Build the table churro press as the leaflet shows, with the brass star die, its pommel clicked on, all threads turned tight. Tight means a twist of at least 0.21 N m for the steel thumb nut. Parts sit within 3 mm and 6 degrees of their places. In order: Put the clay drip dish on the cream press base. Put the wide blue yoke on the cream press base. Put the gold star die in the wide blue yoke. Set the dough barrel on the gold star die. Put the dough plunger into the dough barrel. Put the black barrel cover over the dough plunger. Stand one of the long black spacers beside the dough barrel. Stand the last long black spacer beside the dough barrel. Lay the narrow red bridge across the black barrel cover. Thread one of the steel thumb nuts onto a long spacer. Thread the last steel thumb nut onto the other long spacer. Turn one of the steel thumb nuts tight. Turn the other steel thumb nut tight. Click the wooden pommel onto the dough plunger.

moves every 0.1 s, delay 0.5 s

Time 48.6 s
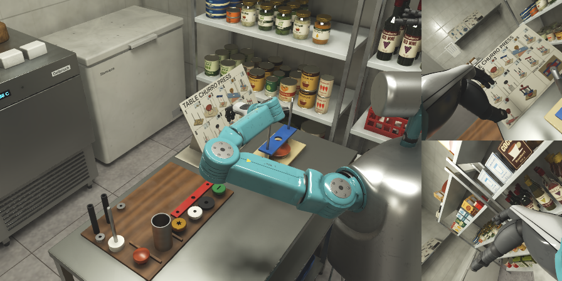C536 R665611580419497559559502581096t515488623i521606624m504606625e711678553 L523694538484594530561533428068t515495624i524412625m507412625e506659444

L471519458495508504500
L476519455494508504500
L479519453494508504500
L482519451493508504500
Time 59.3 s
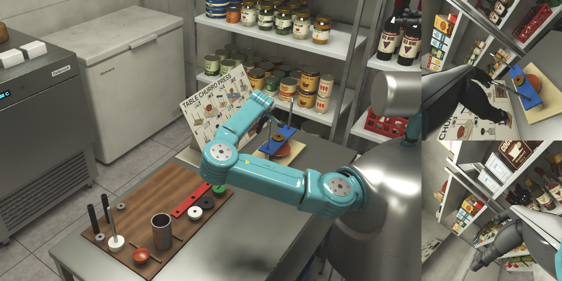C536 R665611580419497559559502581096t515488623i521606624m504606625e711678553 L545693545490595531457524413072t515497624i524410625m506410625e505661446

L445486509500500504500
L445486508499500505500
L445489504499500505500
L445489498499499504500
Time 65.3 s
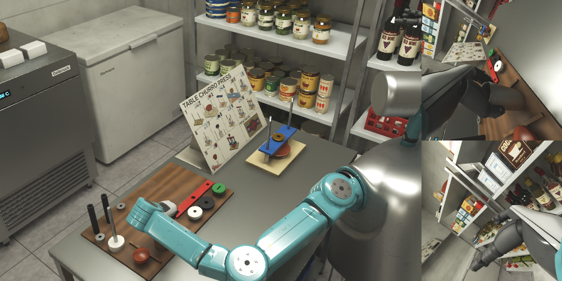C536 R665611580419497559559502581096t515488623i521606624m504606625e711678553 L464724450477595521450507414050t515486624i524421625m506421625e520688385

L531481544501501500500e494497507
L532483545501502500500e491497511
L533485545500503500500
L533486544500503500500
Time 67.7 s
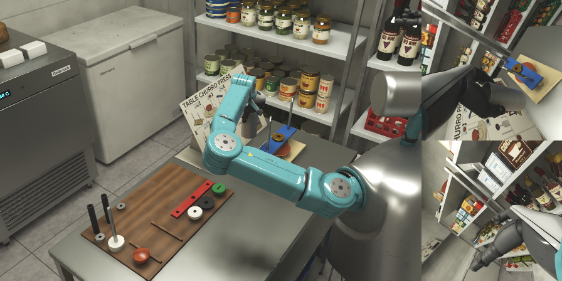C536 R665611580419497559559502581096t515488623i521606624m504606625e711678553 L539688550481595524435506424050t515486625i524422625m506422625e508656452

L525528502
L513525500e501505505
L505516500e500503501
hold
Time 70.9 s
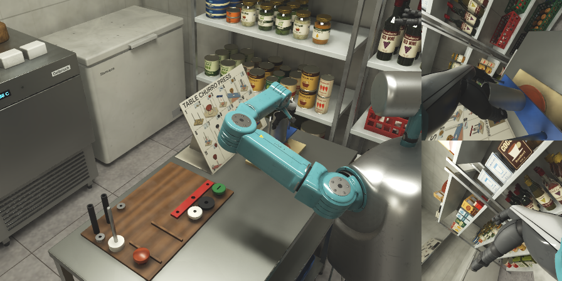C536 R665611580419497559559502581096t515488623i521606624m504606625e711678553 L568705563482595526433507426070t515496624i524411625m506411626e519656474

L492458497501500500500e502482492
L481461493501499499500
L468468487503497497500
L458478481504495496500
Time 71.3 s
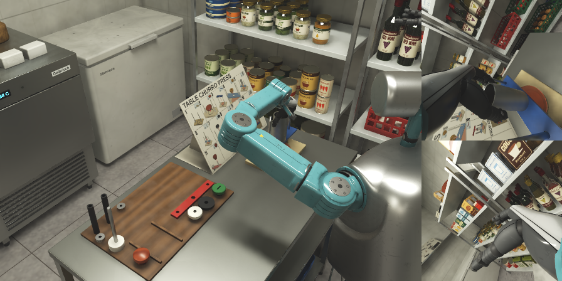C536 R665611580419497559559502581096t515488623i521606624m504606625e711678553 L568701563482595526433507426069t515496624i524412625m507411626e519655474

L453486477504494495500
L452492474504492494500e480512458
L454497471503490494500e483512457
L456500469502488496500e487511458
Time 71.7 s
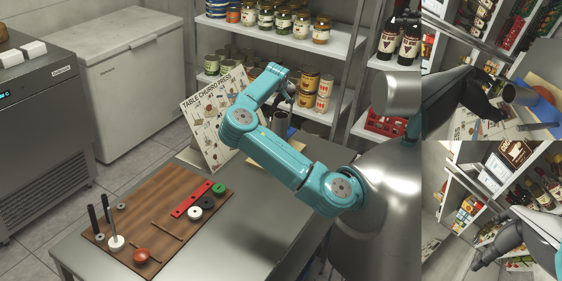C536 R665611580419497559559502581096t515488623i521606624m504606625e711678553 L563684561482595527433509426069t515495624i524412625m507412626e519648471

L458501467501487497500e490511458
L459502465500486499500e493511459
L460503463499486499500
L462505462499486499500
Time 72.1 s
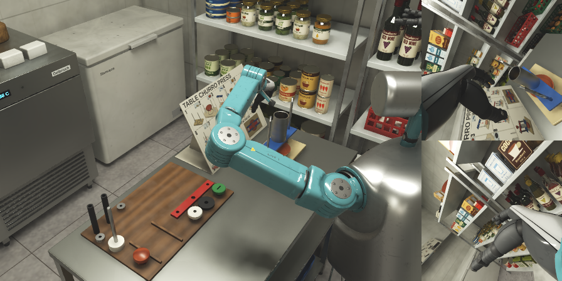C536 R665611580419497559559502581096t515488623i521606624m504606625e711678553 L546679553487594531441518421069t515495624i524412625m507412626e510652455

L462505462499486500500
L463505462499485500500
L463505462499485500500
L463506461500486500500
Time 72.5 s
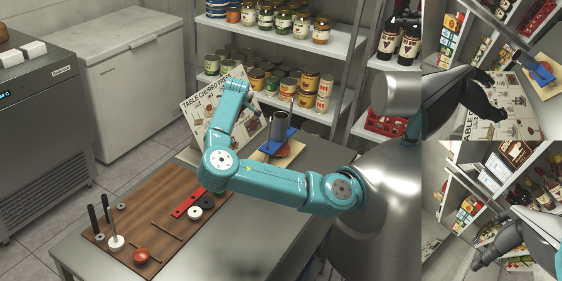C536 R665611580419497559559502581096t515488623i521606624m504606625e711678553 L525679538485594531460522411069t515495624i524412625m507412626e505657437

L463506461500486500500
L463506462500486500500
L462506463500486500500
L462506463500485500500
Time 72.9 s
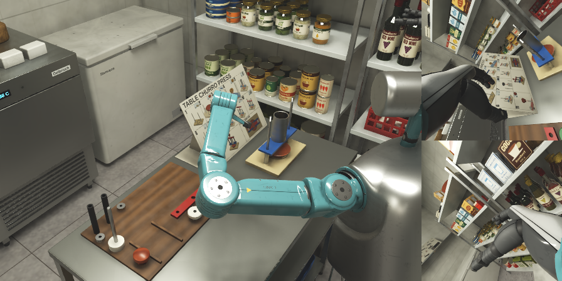C536 R665611580419497559559502581096t515488623i521606624m504606625e711678553 L508681522479594526480522405069t515495624i524412625m507412626e504665421

L461506463500485500500e509514481
L461505463500486500500e509514484
L461505463500486501500e509513486
L461505464501485501500e508512488
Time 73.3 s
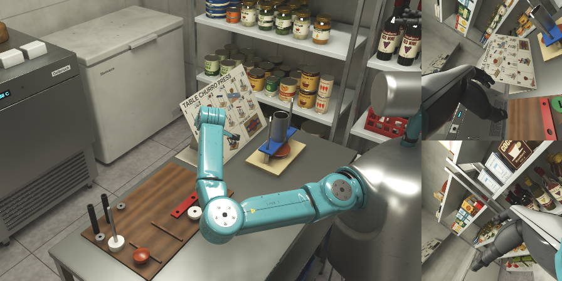C536 R665611580419497559559502581096t515488623i521606624m504606625e711678553 L492684506475594522500523403069t515495624i524412625m507412626e507672408

L461505464501486500500
L460506463502486499500
L460506462505487497500
L460505462507489495500
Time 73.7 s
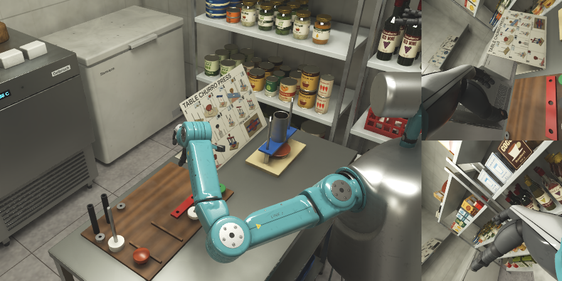C536 R665611580419497559559502581096t515488623i521606624m504606625e711678553 L474686490471594517520523405069t515495624i524412625m507412626e510678399

L460505461508492493500e502507499
L460506461509494492500
L462507463508495493500
L464507465505496495500
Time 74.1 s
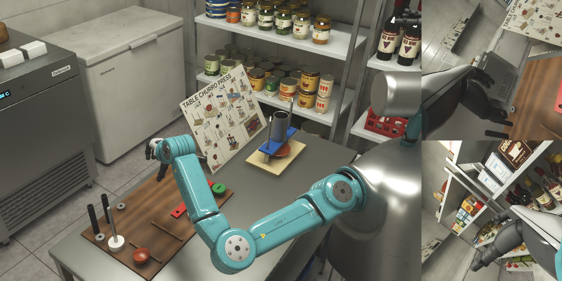C536 R665611580419497559559502581096t515488623i521606624m504606625e711678553 L457689475469594513540526412069t515495624i524412625m507412626e513683394

L471507471503498497500
L480508480501499499500
L489507489
L495503496
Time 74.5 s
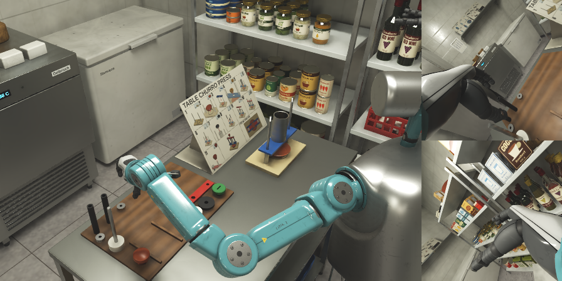C536 R665611580419497559559502581096t515488623i521606624m504606625e711678553 L440691459478595522552530420069t515495624i524412625m507412626e514685393

hold
L500500500
hold
L500505500t500495500i500505500m500505500
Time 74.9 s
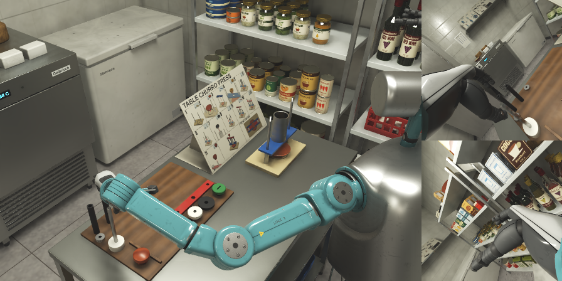C536 R665611580419497559559502581096t515488623i521606624m504606625e711678553 L429694449482595525555531423069t515495624i524412625m507412626e512682396

L500513500500499499500t500489500i500511500m500511500
L501520500t500488500i500512500m500512500
L501523500t500489500i500512500m500513500
L500522500t500490500i500507500m500506499
L500519500t500492500i500506500m500506500
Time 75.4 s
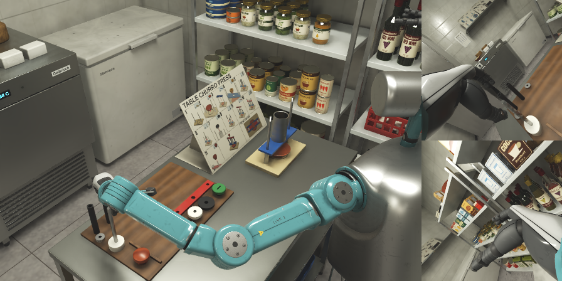C536 R665611580419497559559502581096t515488623i521606624m504606625e711678553 L428695448481595525556531423069t515495624i524412625m507412626e512681396

L500515500t500497500i500504500m500504500
L500511500t500497500
L500506500t500494499i499504499m500504499
Lt500498500i500501500m500501500
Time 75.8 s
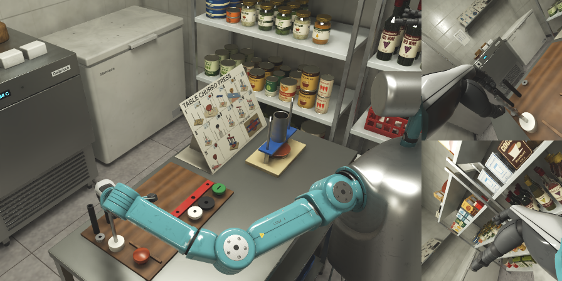C536 R665611580419497559559502581096t515488623i521606624m504606625e711678553 L429701448482595524557530423048t515485624i524422626m507422626e513684394

hold
Lm500499500
hold
Lt500495500i500505500m500506500
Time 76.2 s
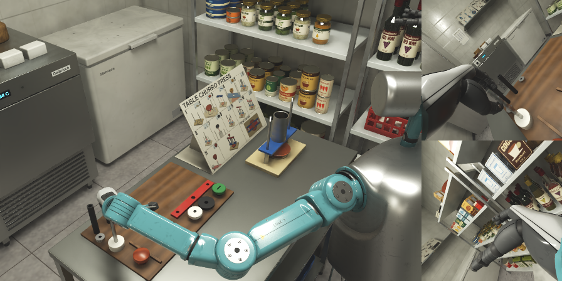C536 R665611580419497559559502581096t515488623i521606624m504606625e711678553 L428709448482595525556531423032t515477625i524430626m507430626e514685393

Lm500505500
Lt500495500i500506500m500505500
Lt500495500i500506500m500506500
Lt500496500i500506500
Lt500495500i500506500m500505500
Lt500495500i500506500m500506500
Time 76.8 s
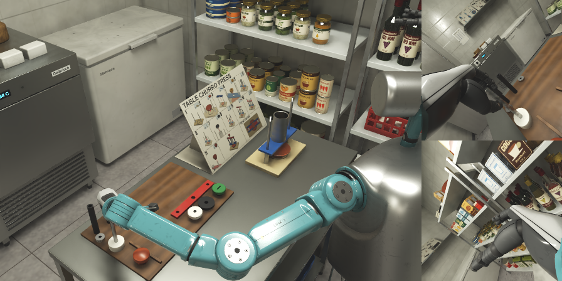C536 R665611580419497559559502581096t515488623i521606624m504606625e711678553 L429709448482595525556530423025t515473625i524433626m507434626e514685393

Lt500495500i500506500m500506500
Lt499500500i500506500m500503500
L500501500t500496498i499502499m500502498
Lt501490497i498503498m499505497
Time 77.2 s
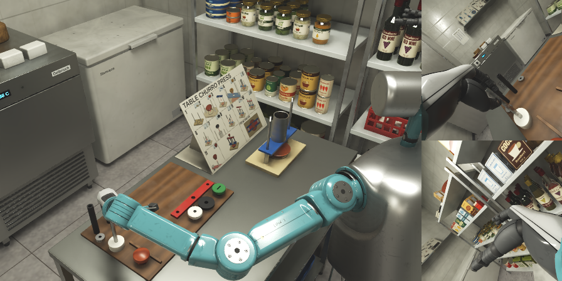C536 R665611580419497559559502581096t515488623i521606624m504606625e711678553 L429709448482595525556530423012t515468625i524440626m507440626e514685393

Lt501484494i498504497m499507496
L500495500t501488496i499503498m499506497
L501487501i499504498e498501503
L507479508i499505498m500507497
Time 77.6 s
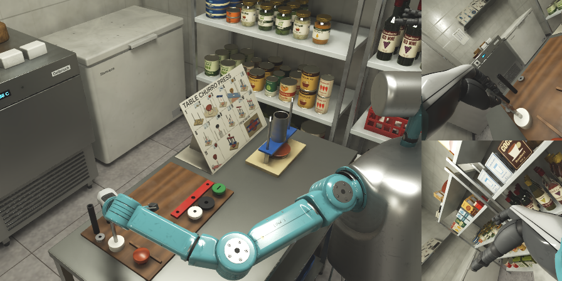C536 R665611580419497559559502581096t515488623i521606624m504606625e711678553 L429709448482595525556531423006t515466625i525447626m507443626e514685393

L517475519500501500500t500491497i499504499
L526475529t500489497i499505499
L532478535500502500500t500487496i499505498m499508497
L535481538500503500500t501485495i499506498m499508496
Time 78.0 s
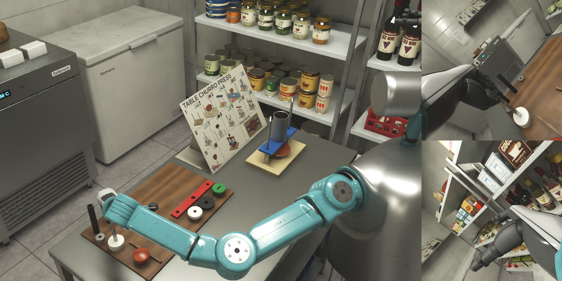C536 R665611580419497559559502581096t515488623i521606624m504606625e711678553 L428709448482595524557530423003t516463624i523446625m506443625e514685393

L536483540500505500500
L537485540500506499500m500509496e497498505
L538485540500506499500t500485495
L538485539500506499500
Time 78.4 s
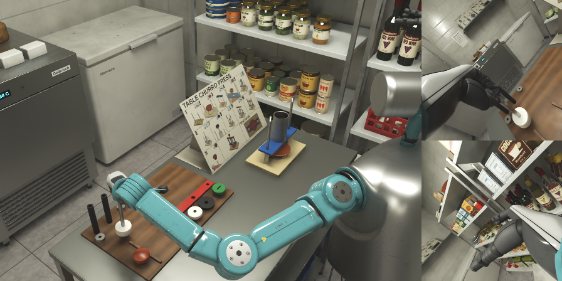C536 R665611580419497559559502581096t515488623i521606624m504606625e711678553 L435700455482595524556530423003t516463624i523447625m506444625e514685392

L538485539500507499500
L537485539500507500500
L537485539499507500500
L538485539499507499500
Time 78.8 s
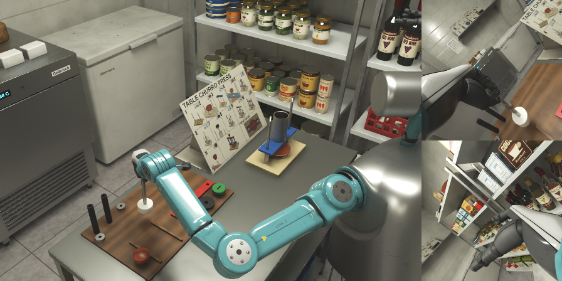C536 R665611580419497559559502581096t515488623i521606624m504606625e711678553 L453692473484596525550530419002t516463624i524448625m506444625e514684392

L538484539500508499500
L537485539500508499500
L537485540500507500500
L537485541500507500500
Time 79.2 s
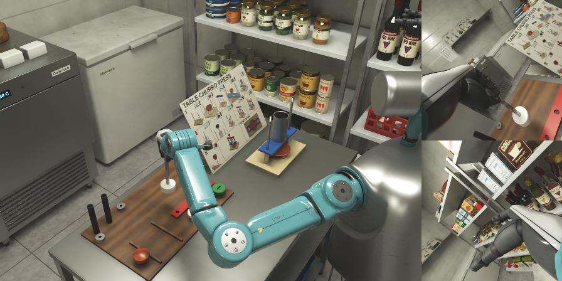C536 R665611580419497559559502581096t515488623i521606624m504606625e711678553 L469686490487596526543529414002t516463624i524448625m506444626e511680397

L536485541500507500500
L535486541500507500500e496476533
L535486541500507499500
L536485540500507499500
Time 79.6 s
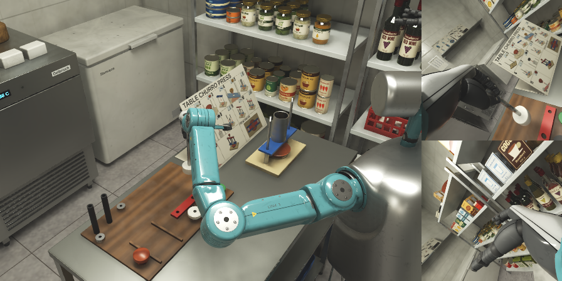C536 R665611580419497559559502581096t515488623i521606624m504606625e711678553 L486680506490596526533528410002t516463624i524448625m506444626e507673406

L537486540499507500500
L537487539500506500500
L539486538500506500500e508478537
L541486535500507500500e511477536
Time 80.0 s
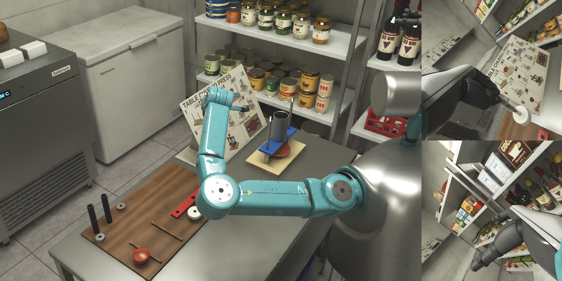C536 R665611580419497559559502581096t515488623i521606624m504606625e711678553 L502674523493596526524527407002t516463624i524448625m506444626e504664420

L544485532500507500500
L546486529500506500500
L547487527500506500500
L548487524500505500500e519482531
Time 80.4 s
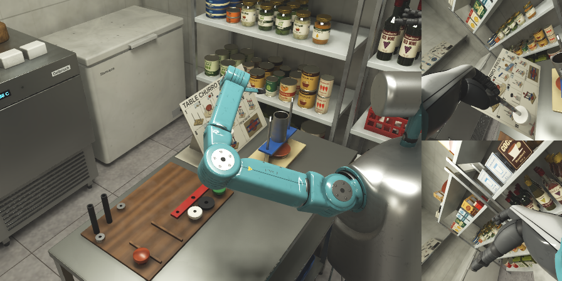C536 R665611580419497559559502581096t515488623i521606624m504606625e711678553 L518668539496597525515526405002t516463624i524448625m506444626e506655436

L550487521500504500500e521482529
L550489519501503500500e522484527
L548495516500502500500e522487526
L538501512500501500500t499485495i499504499m499510495e517491519
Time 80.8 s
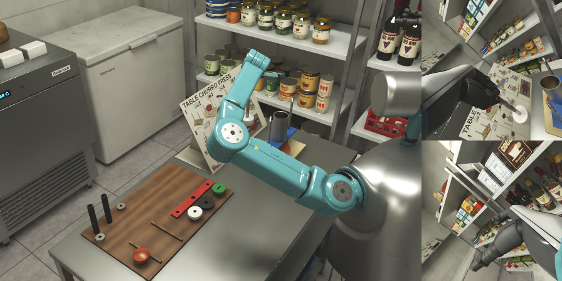C536 R665611580419497559559502581096t515488623i521606624m504606625e711678553 L535663551498597525507525403002t516463624i524448625m506444626e512646451

L525506507e509497511
L512508502e504499505
L504505501
hold
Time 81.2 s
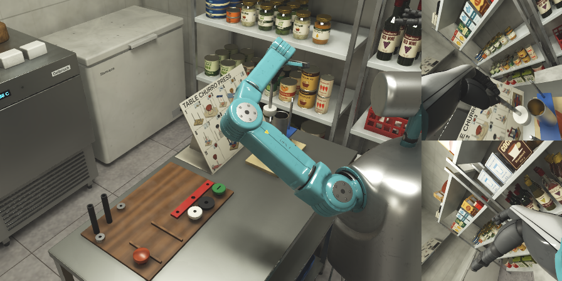C536 R665611580419497559559502581096t515488623i521606624m504606625e711678553 L559658560500597524501524403002t516463624i524448625m506444626e521639464

hold
hold
L499502499500501498500
L499504499499500497500
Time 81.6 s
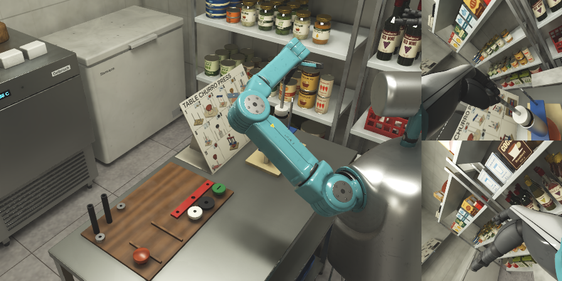C536 R665611580419497559559502581096t515488623i521606624m504606625e711678553 L568661563500597524500524403002t515462624i524448625m506444626e526637470

L500505500499500498500
L500506500
L500508500
L500510500
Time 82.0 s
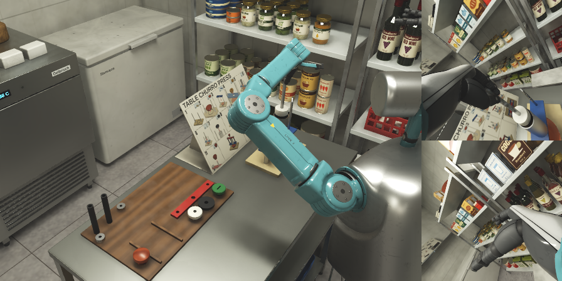C536 R665611580419497559559502581096t515488623i521606624m504606625e711678553 L568661563500597524500524403002t515462624i524448625m506444626e526637470

L500516500
L500523500
L500532500
L500537500e493512500
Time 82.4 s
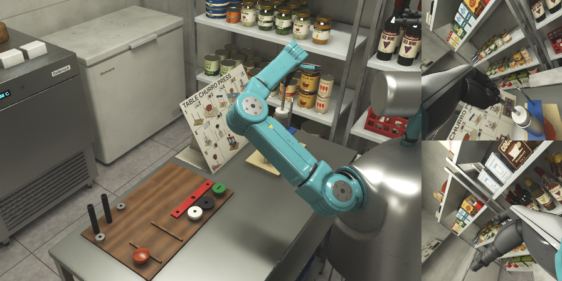C536 R665611580419497559559502581096t515488623i521606624m504606625e711678553 L568663563502597523500523403002t515462624i524448625m506444626e525638470

L500534499
L500526499
L500517500t498486494i499503498
L500510500
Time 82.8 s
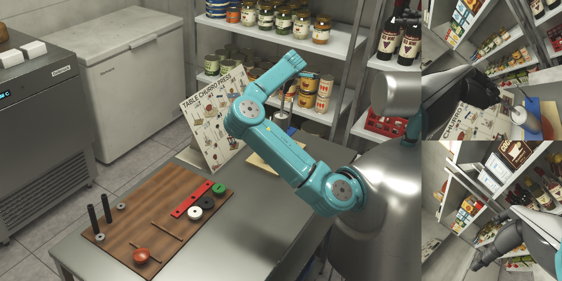C536 R665611580419497559559502581096t515488623i521606624m504606625e711678553 L568672563502597523500523403002t515462624i524448625m506444626e523641470

L500504500
L500501500
hold
hold
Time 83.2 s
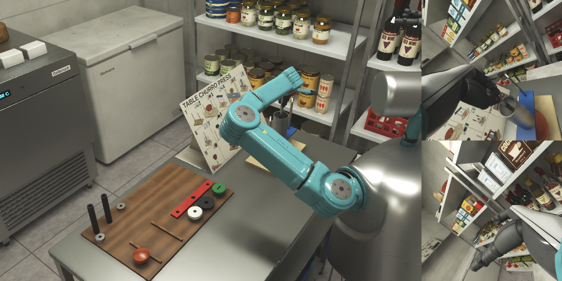C536 R665611580419497559559502581096t515488623i521606624m504606625e711678553 L568685563502597524500524403002t515462624i524448625m506444626e521646471

L500500500t499489496i499502499m500508496
Lt500496499i500501500m500503499
Lt500501500i500499500m500499500
Lt500501500i500499500m500499500
Lt500502500i500498500m500498500
Lt500502500i500497500m500498500
Lt500505500i501492500m500494500
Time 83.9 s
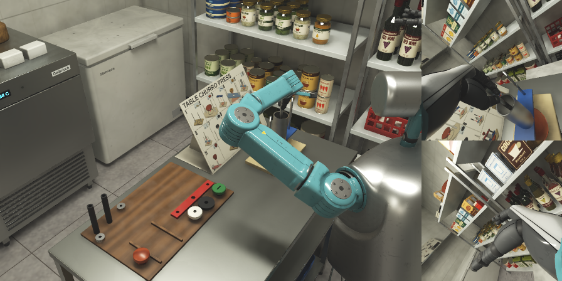C536 R665611580419497559559502581096t515488623i521606624m504606625e711678553 L568687563502597524500524403003t515463624i524448625m506443626e520647471

L500498500t500511499i500486500m500489499
L500490499t500515500i500482501m500485500
L500481499t500518500i499481501m500483500
L500474500t500519500i500481500m501482500
L498472499t500515500i500485500m501486500e504488496
L492479494500500501500e500490491
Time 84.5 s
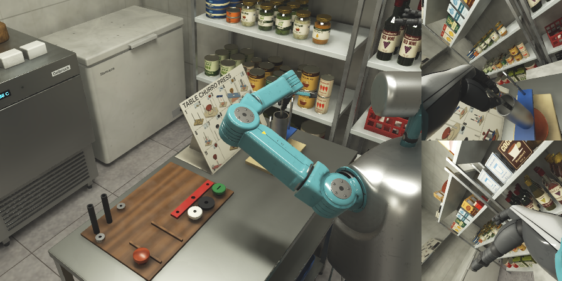C536 R665611580419497559559502581096t515488623i521606624m504606625e711678553 L568687563502597523500523403012t515468624i524442625m506439626e520647471

L484490487500500502500e493496484
L474503479501499503500
L466512473502499504500
L461518470503499506500
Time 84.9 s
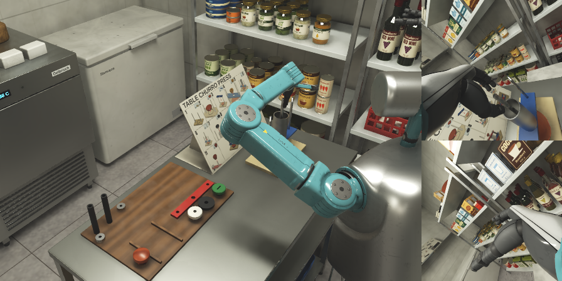C536 R665611580419497559559502581096t515488623i521606624m504606625e711678553 L568678563503597524500524403054t515488624i524419625m506418626e521645470

L460521470504500506500
L460523471503500506500e482520458
L459524472502499506500
L459524472501499505500
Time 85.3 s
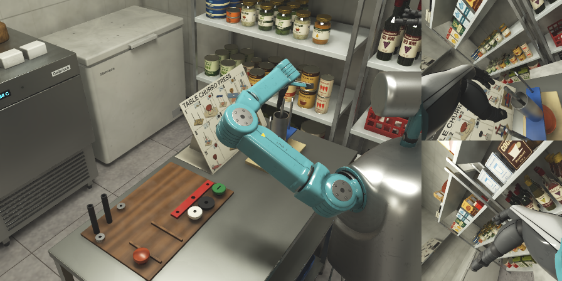C536 R665611580419497559559502581096t515488623i521606624m504606625e711678553 L560676556499597525500525403067t515495624i524413625m507413626e518643464

L459525473499499504500
L459525473498499504500
L461526472497499504500
L463526470497499503500
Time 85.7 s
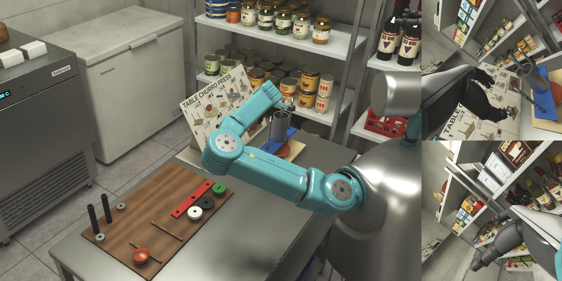C536 R665611580419497559559502581096t515488623i521606624m504606625e711678553 L544683546492595530499530404067t515495624i524413625m507413626e508652447

L465526469497499503500
L467527467496499503500
L470527464495499502500
L474527462493499501500
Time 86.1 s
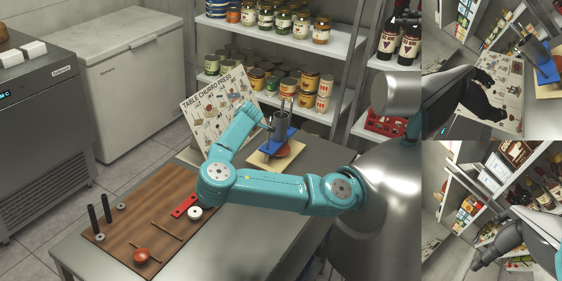C536 R665611580419497559559502581096t515488623i521606624m504606625e711678552 L524695533484594529498529404067t515495624i524413625m507413626e504662430

L478527460491499500500
L483528458489499499500e512514475
L487529458488499499500e512515477
L492532464490499499500e510512482
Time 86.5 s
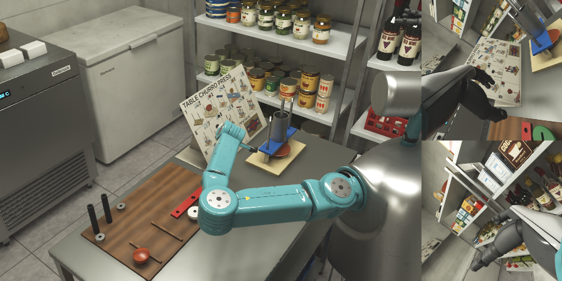C536 R665611580419497559559502581096t515488623i521606624m504606625e711678552 L509706520480595525498525403067t515495624i524413625m507413626e505671415

L495534471492499498500e510510483
L498530482495499499500
L499522492
L500513498499500500500
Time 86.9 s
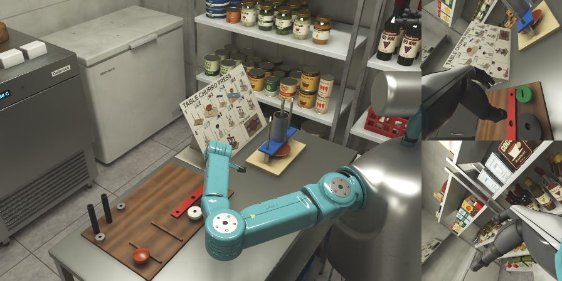C536 R665611580419497559559502581096t515488623i521606624m504606625e711678553 L500718502480597512499512401067t515495624i524413625m507413626e509678402

hold
L500500500
hold
L500501500
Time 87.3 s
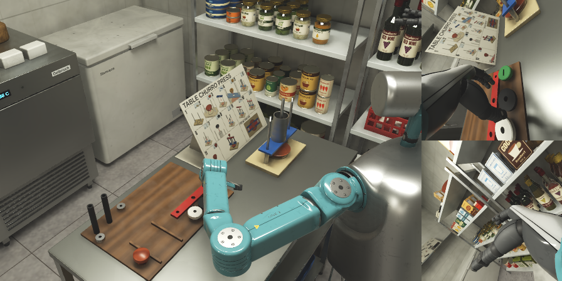C536 R665611580419497559559502581096t515488623i521606624m504606625e711678553 L497731492481598502500502400067t515495624i524413625m507413626e512682395

L500507500500499500500
L500513500500498500500
L501514500
L500512500
L500509500
L500507500
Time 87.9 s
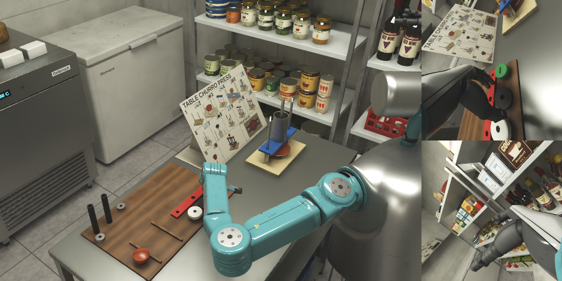C536 R665611580419497559559502581096t515488623i521606624m504606625e711678553 L497733491481598502500502400067t515495624i524413625m507413626e512682395

hold
hold
hold
Lt500493500i500505500m500505500
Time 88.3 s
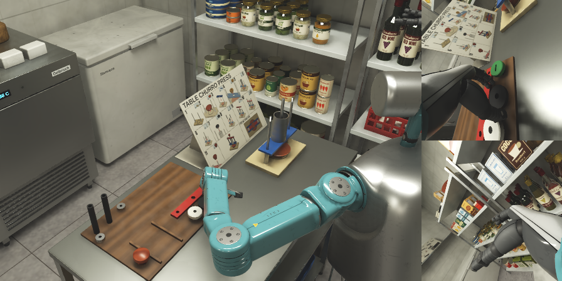C536 R665611580419497559559502581096t515488623i521606624m504606625e711678553 L498739491481598501502502400067t515495624i524413625m507413626e512682395

hold
Lm500505500
Lt500495500i500505500m500505500
Lt500496500i500505500m500505500
Lt500501500i500505500m500506500
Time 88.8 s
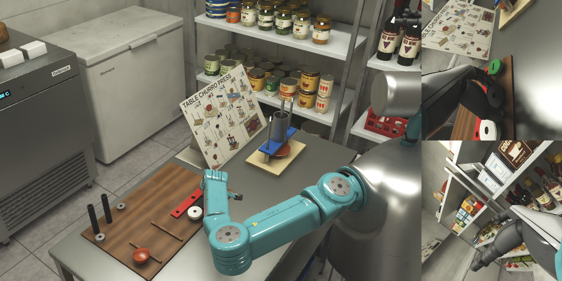C536 R665611580419497559559502581096t515488623i521606624m504606625e711678553 L498741491481598501502502400067t515495624i524413625m507413626e512682396

Lt500496500i499501500m500502499
Lt501487499i499504500m500505499
Lt502477497i499507499m500507498
Lt502477497i499509499m499509498
L500495500t501477496i499512498m499512497
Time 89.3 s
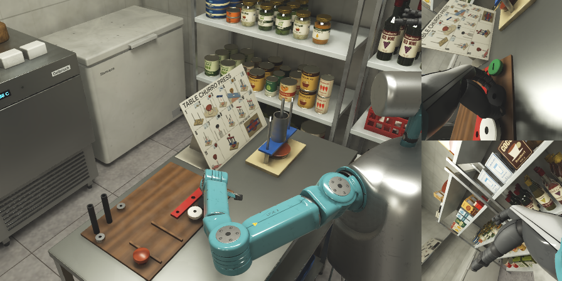C536 R665611580419497559559502581096t515488623i521606624m504606625e711678553 L498741491481598501502502400054t515488624i524420626m507419626e512682396

L500486500t501478496
L502474503500501500500m500512497
L504462509500502500500
L508456517500503500500
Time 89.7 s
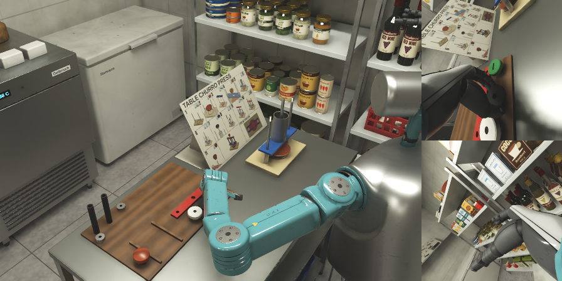C536 R665611580419497559559502581096t515488623i521606624m504606625e711678553 L498741491481598501502502400051t515486624i524420626m507420626e512682396

L513457525500506500500
L518461532500508500500
L522465535500510500500
L526468536500511500500
